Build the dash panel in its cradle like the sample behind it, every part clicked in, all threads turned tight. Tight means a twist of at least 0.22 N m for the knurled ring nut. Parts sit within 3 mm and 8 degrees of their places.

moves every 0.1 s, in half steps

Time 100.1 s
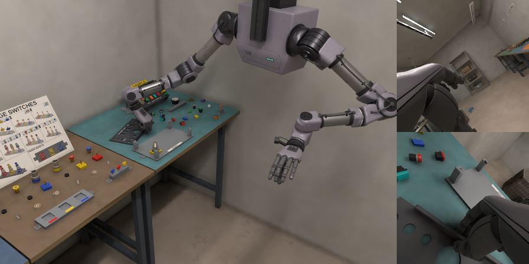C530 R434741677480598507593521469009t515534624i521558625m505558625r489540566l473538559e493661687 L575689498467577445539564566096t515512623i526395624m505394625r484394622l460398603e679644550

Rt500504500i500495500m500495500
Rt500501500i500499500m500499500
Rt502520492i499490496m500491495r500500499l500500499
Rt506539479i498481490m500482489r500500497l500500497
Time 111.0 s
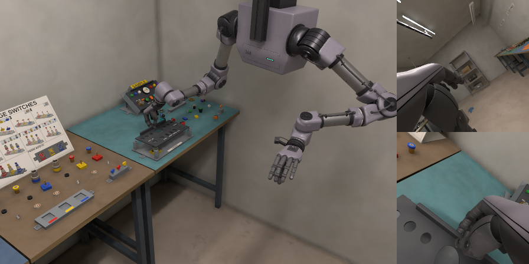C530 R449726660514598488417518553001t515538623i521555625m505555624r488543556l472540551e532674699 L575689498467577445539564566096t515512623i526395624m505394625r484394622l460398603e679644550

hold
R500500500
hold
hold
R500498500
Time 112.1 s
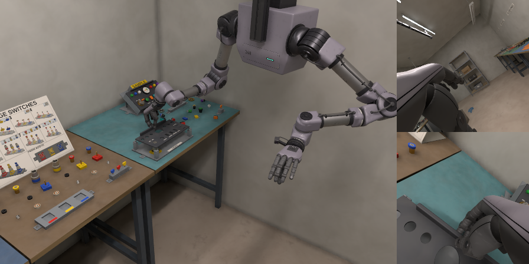C530 R449726660514598488417518553001t515538623i521555625m505554624r488543556l472540551e533675698 L575689498467577445539564566096t515512623i526395624m505394625r484394622l460398603e679644550

hold
hold
hold
R499506502501500498500
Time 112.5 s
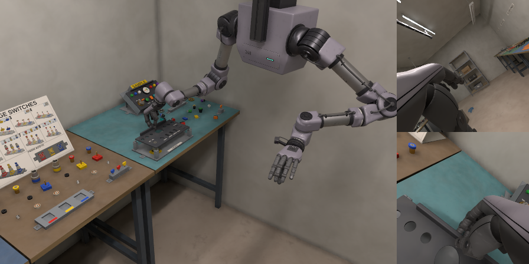C530 R449726660514598488417518553001t515538623i521555625m505554624r488543556l472540551e533675698 L575689498467577445539564566096t515512623i526395624m505394625r484394622l460398603e679644550

R499510502
R500512500501500498500
R500512500
R500512500
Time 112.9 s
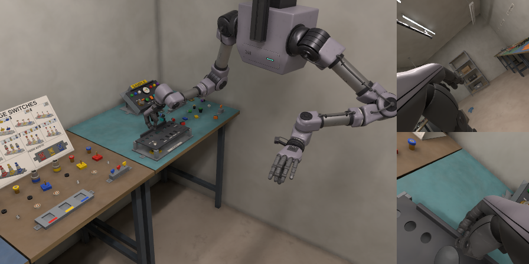C530 R449728660514598489417518553001t515538623i521555625m505554624r488543556l472540551e533675697 L575689498467577445539564566096t515512623i526395624m505394625r484394622l460398603e679644550

R500510500
R500506500
hold
hold
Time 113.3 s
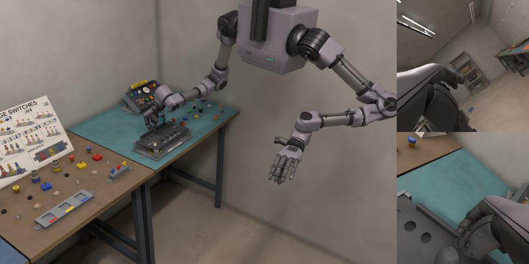C530 R449730660514598489417518553001t515538623i521555625m505555624r488543556l472540551e533675696 L574689498467577445539564566096t515512623i526395624m505394625r484394622l460398603e679644550

hold
R502502501500500500500t503527488i499485493m500488494
Rt500501500i500499500m500499500
Rt500499500i500501500m500501500
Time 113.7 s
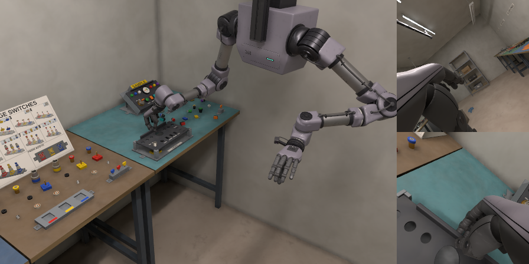C530 R449730660514598489417518553003t515537624i521556625m505555625r488543556l472540551e533675696 L574689498467577445539564566096t515512623i526395624m505394625r484394622l460398603e679644550

hold
Rt500500499i500501499m500501499
Ri500501500m500501500
Rt500496499i500505500m500505500
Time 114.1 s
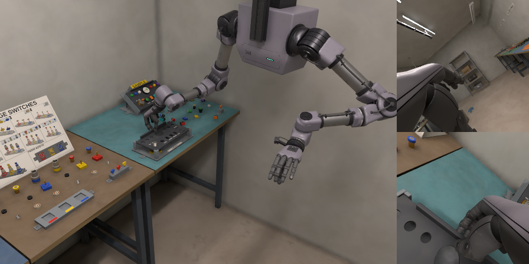C530 R449731660514598489417518553007t515535624i521558625m505557624r488543556l472540551e533675696 L574689498467577445539564566096t515512623i526395624m505394625r484394622l460398603e679644550

Rt500492500i501509500m500510500r500498504l500499504
Rt500492501r500499505l501497505
Rt500495501i500504500m500505501r500499505l501498506
Rt500499501m500501501r500499505l500499504
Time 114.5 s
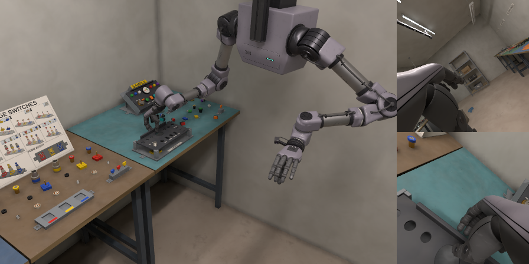C530 R449731660514598489417518553024t515527624i522566625m505566625r488542561l473538557e533675696 L574689498467577445539564566096t515512623i526395624m505394625r484394622l460398603e679644550

Rr500499505l500500503
Rr500499504l500500502
hold
Rl500500501
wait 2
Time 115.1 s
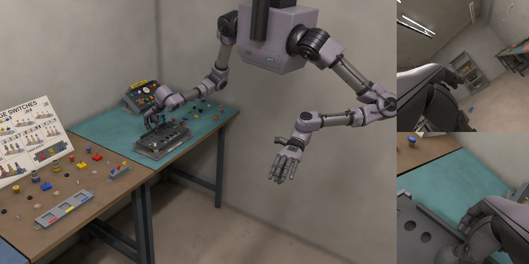C530 R449731660514598489417518553023t515528625i522566625m505566625r489540566l473538559e533675696 L575689498467577445539564566096t515512623i526395624m505394625r484394622l460398603e679644550

R500490500
R500480500
R500468500
R500464500
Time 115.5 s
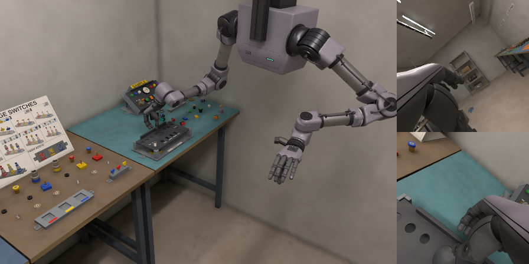C530 R449725660514598489417518553023t515528625i522566625m505566625r489540566l473538559e533675698 L575689498467577445539564566096t515512623i526395624m505394625r484394622l460398603e679644550

R500476500
hold
hold
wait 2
Rt500496501i501506502m500496498
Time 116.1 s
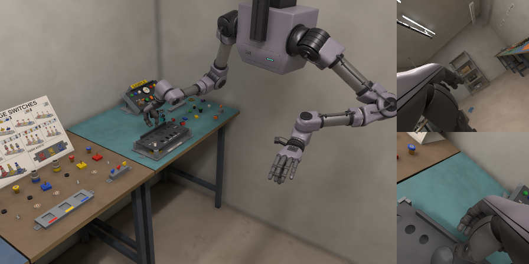C530 R449723660514598489417518553023t515528625i522566625m505566625r489540566l473538559e532674699 L574689498467577445539564566096t515512623i526395624m505394625r484394622l460398603e679644550

Rt500484502i502519503m500484486
Rt500470501i503531501m500477466
Rt500466498i503531498m500483456
Rt500475496i502520496m500493469
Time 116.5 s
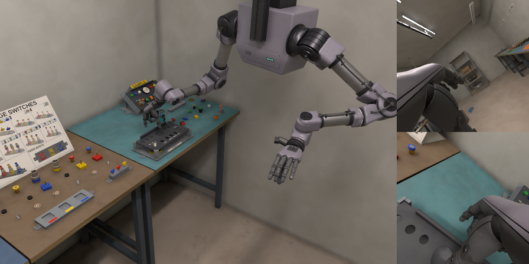C530 R449723660514598489417518553047t515506627i524591628m505545600r489540566l473538559e532674699 L575689498467577445539564566096t515512623i526395624m505394625r484394622l460398603e679644550

hold
Rm500500495
Rm500501496
R500500504t500501501i500501500
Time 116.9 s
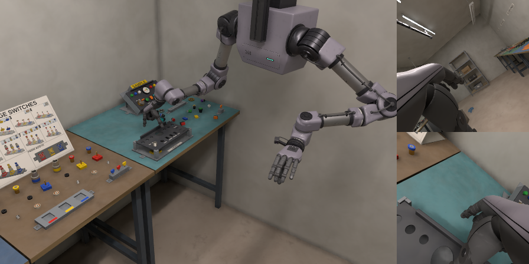C530 R449723660514598489417518553068t515488623i525601626m505542577r489540566l473538559e532674699 L575689498467577445539564566096t515512623i526395624m505394625r484394622l460398603e679644550

R510500527502508495500t500505502i500497500
R519500555502516490500t500508502i499494500
R526500578501520489500t500510501i499491499
R532500594501518489500t500511500i499491497
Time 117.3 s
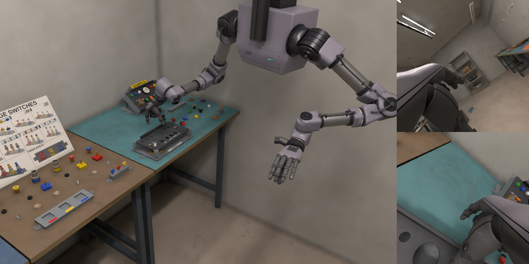C530 R453724670518598488424522561059t515495625i525594626m505543575r489540566l473538559e530668710 L574689498467577445539564566096t515512623i526395624m505394625r484394622l460398603e679644549

R535500597502518490500i499490493
R531500591502518490500i499490489
R527500576501518489500t500502496i499491487
R520498557499516488500t500506492i500497493
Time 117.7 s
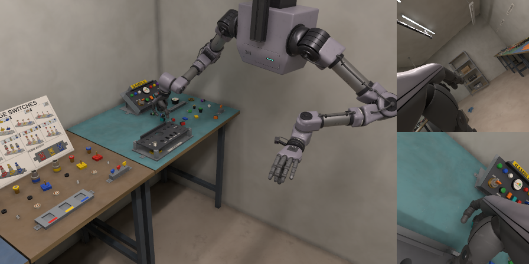C530 R459724688523596487433526570043t515503624i524581617m505543575r489540566l473538559e524648733 L575689498467577445539564566096t515512623i526395624m505394625r484394622l460398603e679643549

R511498529500510491500t500509488i500497495
R502500510t500509486
Rt500511499i499490496m500500498r500500499l500500499
R500500500t500498502i500500499m500500499r500499500l500499500
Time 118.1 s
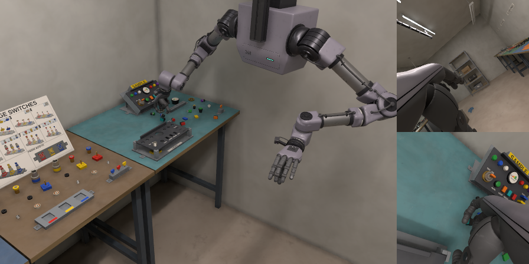C530 R461724694527595485439529574028t515516611i523575609m505543574r489540566l473538559e520641736 L575689498467577445539564566096t515512623i526395624m505394625r484394622l460398603e679644549

Rt500500497i500502501l500500501 B500501500
Rm500500501r500500501l500500501 B497509500
B493524499
B490536498
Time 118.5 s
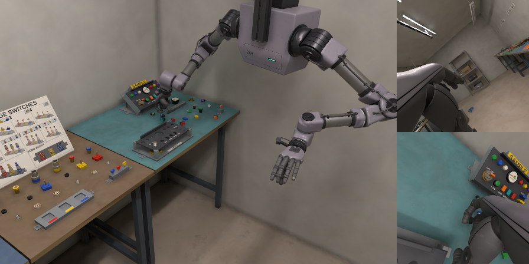C530 R464723692527595485439529574029t515516609i524577610m505543574r489540566l473537560e524641734 L577690496467577445539564566096t515512623i526395624m505394625r484394622l460398603e683644547

B488541497
B490535498
B494522499
hold
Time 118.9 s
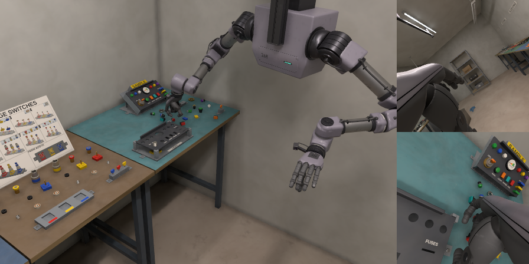C530 R479724683527595485439529574029t515516608i524577610m505543574r489540566l473537560e537641726 L591689487467577445540564566096t515512623i526395624m505394625r484394622l460398603e695644538

hold
hold
hold
hold
